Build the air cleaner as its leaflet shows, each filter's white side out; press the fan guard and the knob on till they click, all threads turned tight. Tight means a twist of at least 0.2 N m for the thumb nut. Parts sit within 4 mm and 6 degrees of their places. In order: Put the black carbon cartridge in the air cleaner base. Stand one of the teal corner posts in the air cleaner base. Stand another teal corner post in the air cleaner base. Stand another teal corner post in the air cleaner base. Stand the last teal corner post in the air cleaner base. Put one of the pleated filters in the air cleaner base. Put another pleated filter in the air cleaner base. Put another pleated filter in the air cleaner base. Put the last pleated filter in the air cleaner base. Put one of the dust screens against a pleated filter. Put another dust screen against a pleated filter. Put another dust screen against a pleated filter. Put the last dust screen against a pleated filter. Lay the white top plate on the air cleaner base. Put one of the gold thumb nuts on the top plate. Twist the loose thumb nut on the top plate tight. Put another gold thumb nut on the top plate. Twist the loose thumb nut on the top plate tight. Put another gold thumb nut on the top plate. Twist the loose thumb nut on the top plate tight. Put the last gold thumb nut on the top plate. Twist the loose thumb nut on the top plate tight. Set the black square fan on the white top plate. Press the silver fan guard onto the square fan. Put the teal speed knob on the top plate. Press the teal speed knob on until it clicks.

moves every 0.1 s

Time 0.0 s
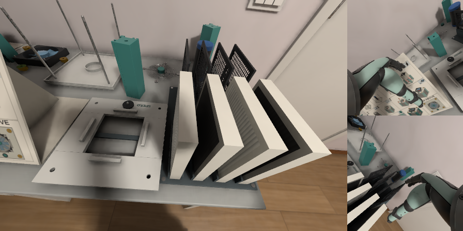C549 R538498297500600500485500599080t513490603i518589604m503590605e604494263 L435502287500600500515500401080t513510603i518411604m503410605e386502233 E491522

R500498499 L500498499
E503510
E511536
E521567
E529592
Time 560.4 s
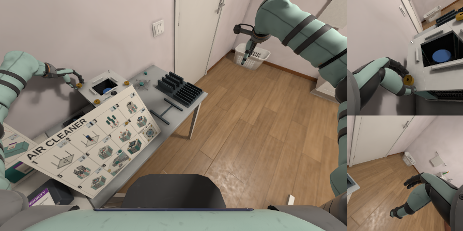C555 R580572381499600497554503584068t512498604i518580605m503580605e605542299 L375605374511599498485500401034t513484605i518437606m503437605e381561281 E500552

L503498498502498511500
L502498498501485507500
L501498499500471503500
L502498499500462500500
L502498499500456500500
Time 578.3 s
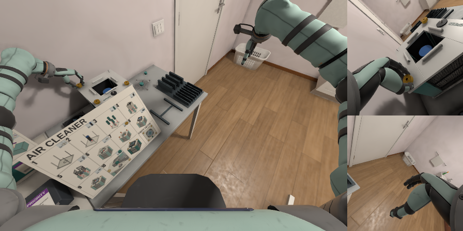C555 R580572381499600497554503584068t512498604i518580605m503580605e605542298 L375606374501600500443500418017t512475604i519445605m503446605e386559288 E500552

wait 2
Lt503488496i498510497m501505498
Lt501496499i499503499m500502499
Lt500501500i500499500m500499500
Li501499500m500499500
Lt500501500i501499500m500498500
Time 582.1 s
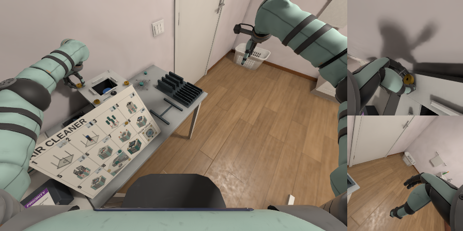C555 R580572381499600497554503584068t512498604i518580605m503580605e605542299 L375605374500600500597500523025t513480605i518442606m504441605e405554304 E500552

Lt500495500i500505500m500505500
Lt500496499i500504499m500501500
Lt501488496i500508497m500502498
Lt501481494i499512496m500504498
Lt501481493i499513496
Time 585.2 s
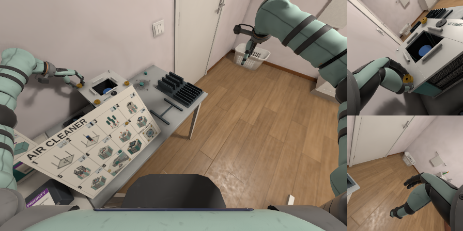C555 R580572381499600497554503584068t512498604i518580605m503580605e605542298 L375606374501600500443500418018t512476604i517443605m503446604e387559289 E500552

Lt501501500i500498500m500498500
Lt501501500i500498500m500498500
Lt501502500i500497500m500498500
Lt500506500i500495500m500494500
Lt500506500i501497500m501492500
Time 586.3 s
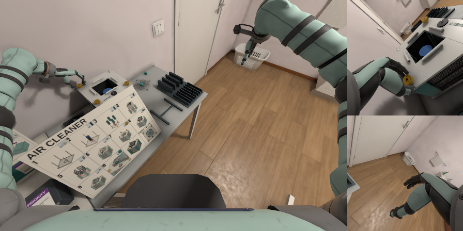C555 R580572381499600497554503584068t512498604i518580605m503580605e605542299 L375606374500600500444500417034t513483604i518437606m503437605e385559287 E500552

L501498497500464500500
L501498497501457500500e480484477
L502498498501453500500
L503498499501452500500
L502498500501452500500
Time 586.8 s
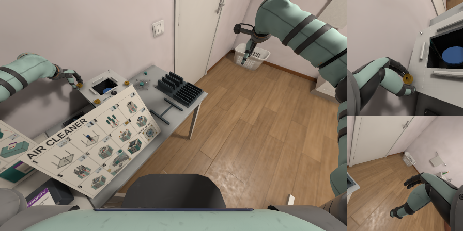C555 R580572381499600497554503584068t512498604i518580605m503580605e605542299 L375606374500600500525500403034t513484604i518437606m503437605e377551278 E500552

L501498500500451500500
L500497500500451500500
L500497499500451501500
L500498499500451501500
L501498499499451501500
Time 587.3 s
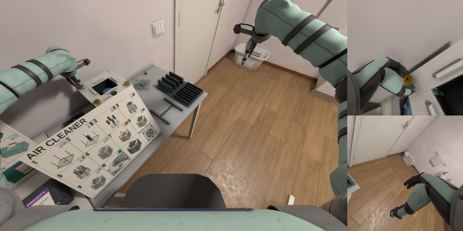C555 R580572381499600497554503584068t512498604i518580605m503580605e605542299 L375606374501600501592500462034t513484604i518437606m503437605e386552290 E500552

L502498499499454501500
L502498499499459501500
L502498497499470500500
L503498496499486500500
hold
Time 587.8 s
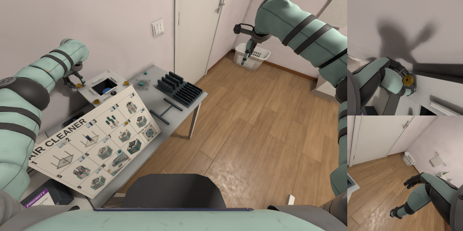C555 R580572381499600497554503584068t512498604i518580605m503580605e605542298 L374605374500600500597500523034t513484604i518437606m503437605e405554304 E500552

hold
hold
hold
Lt500498500i500503500m500503500
Lt500495500i500506500m500505500
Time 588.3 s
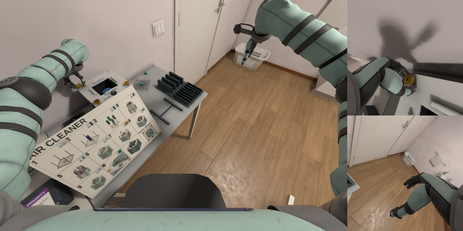C555 R580572381499600497554503584068t512498604i518580605m503580605e605542299 L375605374500600500597500523034t513484604i518437606m503438605e406554304 E500552

Lm500505500
Lt500496500i500506500m500505500
Lt500496500m500505500
Li500501500
Lt500498500i500502499m500501500
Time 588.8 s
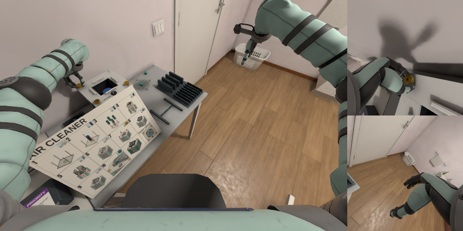C555 R580572381499600497554503584068t512498604i518580605m503580605e605542299 L375605374500600500597500523020t513478604i518444606m503446605e406554304 E500552

Lt500494498i500507498m500502499
Lt501486496i500512497m500504498
Lt502481494i499515495m500506497
Lt502482494
Lt502482494i499515495m500506498
L500499498500503500500
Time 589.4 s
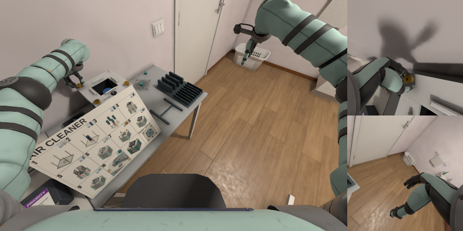C555 R580572381499600497554503584068t512498604i518580605m503580605e605542299 L375606374500600500597500522017t513476604i518445605m503448604e406554304 E500552

L500499498500515500500t502482494
L500498497500529500500
L500499497500540499500e458495469
L500499498500546499500
L501499498500549499500m501504498
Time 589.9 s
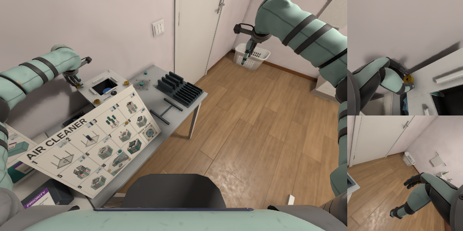C555 R580572381499600497554503584068t512498604i518580605m503580605e605542299 L375606374500600500591500458016t513476604i518445605m503448604e388552291 E500552

L501499498500549499500t501483495m501504499
L501499498501549499500t501484495
L501499498501549499500
L501499497500549499500t502485495i499514496
L501499497500549500500t502486496i499513496m500504498
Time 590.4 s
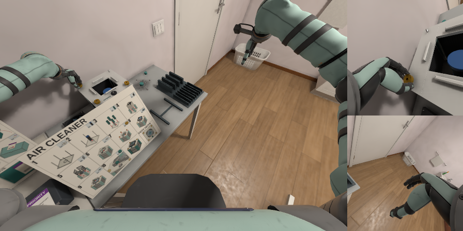C555 R580572381499600497554503584068t512498604i518580605m503580605e605542299 L375606374500600499520499402017t513475604i518444606m503447605e377552278 E500552

L501499498501549500500t502487496
L501499498500548499500
L501499498500543499500i499514496
L501499498501536500500t501485495i499515495
L502499497501522500500t502484495i499516495m501505499
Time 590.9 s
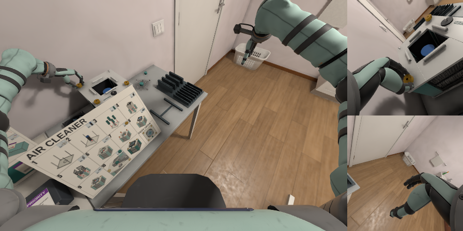C555 R580572381499600497554503584068t512498604i518580605m503580605e605542299 L375606374500600500449500414017t513475604i517444606m503447605e384558286 E500552

hold
Lm501505498
hold
Lt502488497i500511497m500504499
Lt501496499i500504499m500501500
Lt500501500i500499500m500499500
Lt500501500m500499500
Lt500502500i500499500m500498500
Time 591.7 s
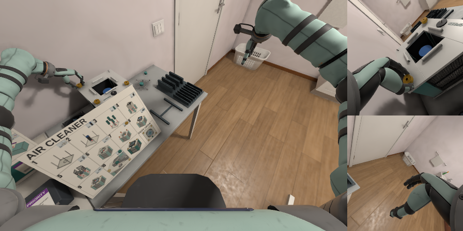C555 R580572381499600497554503584068t512498604i518580605m503580605e605542299 L375606374501600500443501418021t512477604i517442606m503445605e386558288 E500552

L501498498t500502500i500498500m500498500
Lt500506500i500494500m500493500
Li500494499m501492499
Lt501504500i500497499m501495499
Lm500498500
Lt501501500
hold
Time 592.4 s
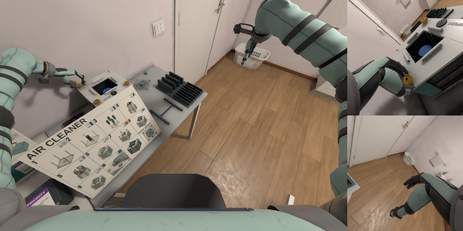C555 R580572381499600497554503584068t512498604i518580605m503580605e605542299 L375606374500600500443500418033t512483604i517437605m503437605e386558288 E500552

L501498498500498500500
L501498498500485500500
L501498498500470500500e478495475
L501498498500460500500
L501498498500454500500
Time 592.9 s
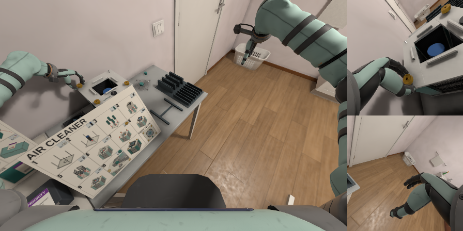C555 R580572381499600497554503584068t512498604i518580605m503580605e605542299 L375606374500600499471499404034t513483604i517437605m503437605e379556279 E500552

L502498498500452500500
L502498499501452500500
L502498500501452500500
L501498500501452500500
L500498499500451501500
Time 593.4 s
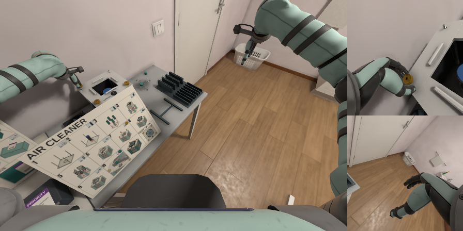C555 R580572382499600497554503584068t512498604i518580605m503580605e605542299 L375606374501600500565500424034t513483604i517437605m503437605e379550282 E500552

L500498499499451501500
L501497499499451501500
L501498499499452501500
L502498499499457501500
L502498498499464501500
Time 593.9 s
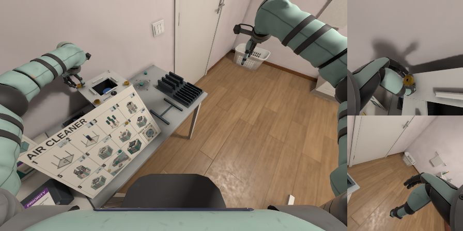C555 R580572381499600497554503584068t512498604i518580605m503580605e605542299 L374606374500600501600500503034t513483604i517437605m503437605e397553299 E500552

L502498497499479500500
L502498496500492500500
hold
hold
hold
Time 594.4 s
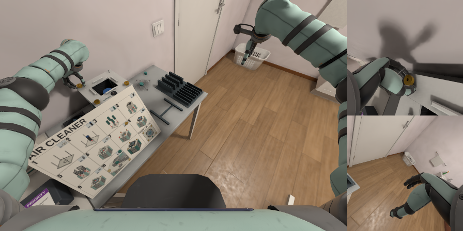C555 R580572381499600497554503584068t512498604i518580605m503580605e605542299 L374606374500600501598500522034t513483604i517437605m503437605e404554304 E500552

hold
Lt500496500i500505500m500505500
Li500510500
Li500504500m500505500
Lt500497500i500505500m500505500
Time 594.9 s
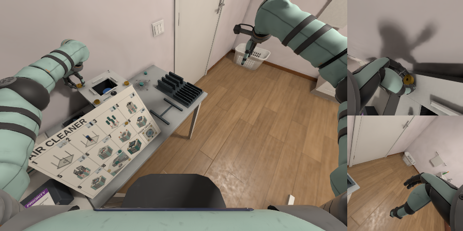C555 R580572381499600497554503584068t512498604i518580605m503580605e605542299 L375606374500600500598500522025t513480604i517443605m503441605e405554304 E500552

Li501500500m500505500
Lt500497500
Lt500501500i500501500m501500500
Lt500493498i499506498m500501499
Lt501486496i499511497m500504498
Lt502482495i499514496m500506498
Lt502483495
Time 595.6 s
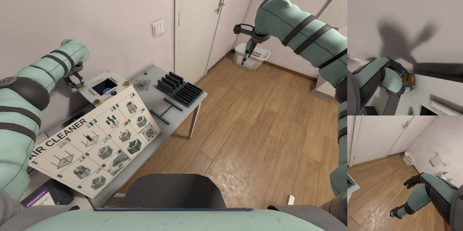C555 R580572381499600497554503584068t512498604i518580605m503580605e605542299 L375606374500600500598500522017t513477604i517446605m503447604e405554304 E500552

L501499498t502482495i500514496
L501499498500509500500
L501499498500523500500t502482494e471495482
L500499498500535500500m500505498
L500499498500543499500
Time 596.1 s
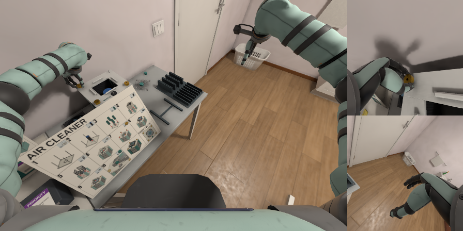C555 R580572381499600497554503584068t512498604i518580605m503580605e605542299 L375606374499600500600501491017t513476604i519445606m503447605e394552297 E500552

L500500498500547499500
L501499498500548499500t502484495
L501499498500548499500
L501500498500549499500
L501499498500549499500t502486496m501504499
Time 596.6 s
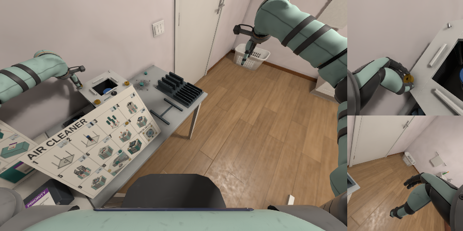C555 R580572382499600497554503584068t512498604i518580605m503580605e605542299 L375606374500600499554499416016t513475604i519445606m503448604e379551281 E500552

L502499498501548499500i498514495
L502499498501548500500
L501499498500548500500t502487496i499513495
L501499498500545499500
L501499498500540499500i499515495
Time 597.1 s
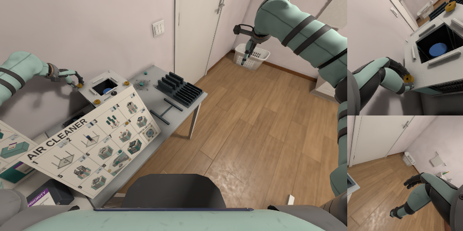C555 R580572381499600497554503584068t512498604i518580605m503580605e605542299 L375606374500600500468499405017t513475604i518444605m503447605e380557281 E500552

L502499498500529499500t502485495i499516495m500506498
L503499497500514500500t502484495
hold
hold
Lt502487496i499511496m501504498
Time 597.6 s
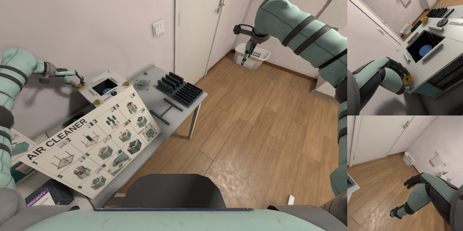C555 R580572381499600497554503584068t512498604i518580605m503580605e605542298 L375606374500600500444500417016t512476604i519445605m503448605e386558288 E500552

Lt501496499i499504499m500501499
Lt500501500i500499500m500499500
Lt500501500i500499500m500499500
Lt500502500i500499500m500499500
Lt501502500i500498500m500498500
Lt501506500i500495500m500493500
Li500494500m501491500
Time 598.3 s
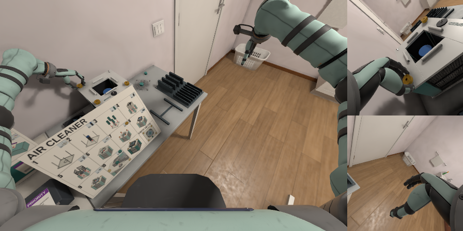C555 R580572381499600497554503584068t512498604i518580605m503580605e605542299 L375606374500600500444500417028t512481604i518440606m503441605e386558289 E500552

Li500496500m501493500
Lm500498500
hold
Lt500501501m500501500
L501498498500497500500
L500498498500485500500
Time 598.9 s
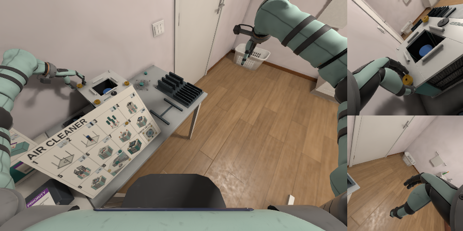C555 R580572381499600497554503584068t512498604i518580605m503580605e605542299 L375606374500600499448499414034t512484605i518437606m503437605e386558288 E500552

L500497498500470500500
L501497498501460500500e479485476
L502498498501455500500
L502499498501453500500
L502498499501453500500
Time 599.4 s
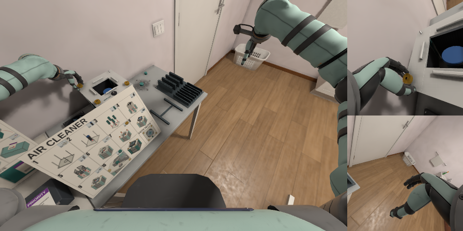C555 R580572382499600497554503584068t512498604i518580605m503580605e605542299 L375606374500600499525499403034t512484605i518437606m503437605e377551278 E500552

L501498500501452500500
L501498500500452500500
L500497500500452500500
L500497499500452501500
L500498499499451501500
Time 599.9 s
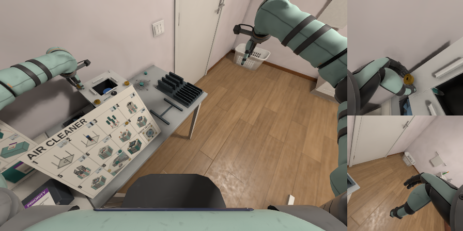C555 R580572381499600497554503584068t512498604i518580605m503580605e605542299 L375606374501600501592500460034t513484605i518437606m503437605e384550288 E500552

L501498499499452501500
L502498498499457501500
L502498498499464500500
L502498497499479500500
hold
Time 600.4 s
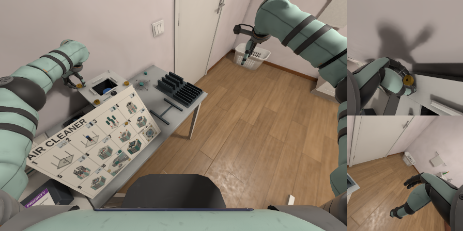C555 R580572381499600497554503584068t512498604i518580605m503580605e605542298 L374606374500600501598500520034t513484605i518437606m503437605e403553303 E500552

hold
hold
L501499498500499500500
L501499498
Lt500494500i499506500m500505500
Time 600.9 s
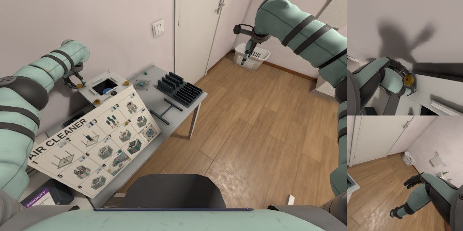C555 R580572381499600497554503584068t512498604i518580605m503580605e605542299 L375606374500600500598500521034t513484605i518437606m503438605e404553304 E500552

hold
Lt500494500i500506500m500505500
Lt500495500i500506500m500505500
Lt500499499i500502499m500501500
Lt501493498i500504498m500501499
Lt501485496i500509497m500502499
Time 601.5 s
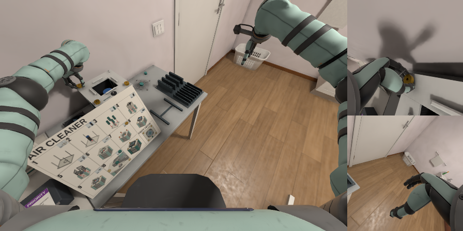C555 R580572381499600497554503584068t512498604i518580605m503580605e605542299 L375606374500600500598500521021t513478604i518444605m503444605e404553304 E500552

Lt502480493i499513496m500505498
hold
L500498498t502481494i499514496m500504499
L499498498500508500500
L500498498500523500500e472495483
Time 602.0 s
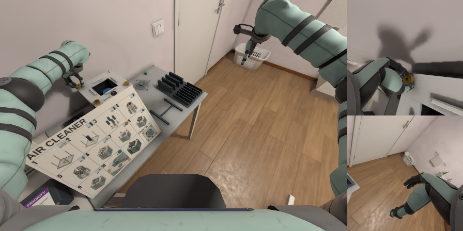C555 R580572381499600497554503584068t512498604i518580605m503580605e605542299 L374606374500600500599500511017t512475604i518445605m503446604e402553303 E500552

L499499497500535500500
L499499497500543500500
L500499498500547499500
L500499498500548499500
L500499498500548499500t502483495i500513496
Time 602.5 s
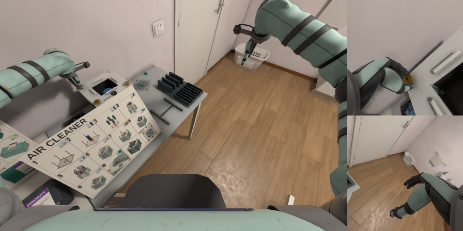C555 R580572381499600497554503584068t512498604i518580605m503580605e605542299 L375606374500600500575500434017t513475604i518445605m503447604e383550286 E500552

L501499498500548499500t502484495m500502499e482497476
L501499498500548499500t502485495i499512496
L501499498500548499500
L501499498501548499500i499513496
L501498499501548500500t502484494i499515495m501504498
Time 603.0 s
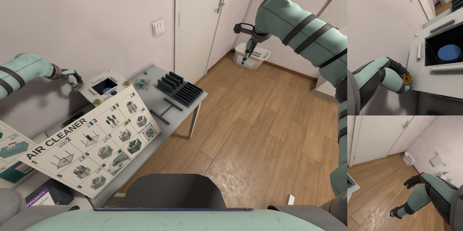C555 R580572381499600497554503584068t512498604i518580605m503580605e605542299 L375606374500600499504499400017t513474604i518444605m503446604e377551278 E500552

L500498499501545500500t502483494i499516495m501505498
L501498499500540499500
L502499498500529500500
L502499498501514500500m500504499
hold
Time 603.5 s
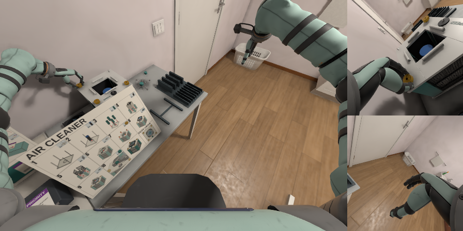C555 R580572381499600497554503584068t512498604i518580605m503580605e605542298 L375606374501600500445501416017t513475604i517444605m503447604e385557287 E500552

hold
hold
Lt501491498i500508498m500502499
L502498498t501500500i500501500m501500500
Lt500501500i500499500m500499500
Lt500501500i500498500m500498500
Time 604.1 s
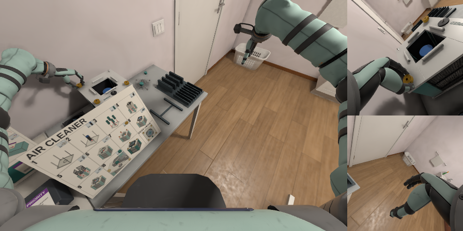C555 R580572381499600497554503584068t512498604i518580605m503580605e605542299 L375606374501600500445500416021t512477604i517443606m503445604e385557288 E500552

Lt500501500i500498500m500498500
Lt500502500i500497500m500497500
L501498498t500507500i500495500m500493501
hold
Lt500504500i501498500
hold
